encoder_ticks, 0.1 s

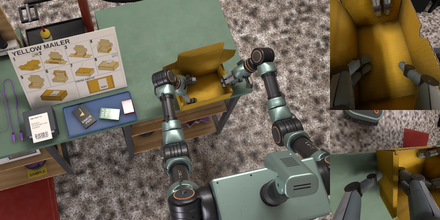R joints 37 -2 62 28 -100 -89, 593 -110 875, -4 49 -87, -8 87 49, 11, tips 0 -14 144, 12 14 145, -12 13 145. L joints 37 -6 57 31 -91 -4, 598 40 862, -1 -60 -80, -99 13 -9, 62, tips 0 40 145, 12 -39 146, -12 -40 146. Torso joints 751. Base. Camera -49 377 2583, 32 -11 -94, -22 -97 4
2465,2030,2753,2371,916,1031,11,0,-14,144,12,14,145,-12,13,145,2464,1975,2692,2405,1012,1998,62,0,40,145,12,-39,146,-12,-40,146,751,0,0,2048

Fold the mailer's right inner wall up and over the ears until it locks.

2469,2021,2747,2341,919,1031,0,0,2,138,12,0,140,-12,0,140,2453,1975,2691,2399,1025,1987,71,0,48,146,12,-40,146,-12,-40,147,750,0,0,2048
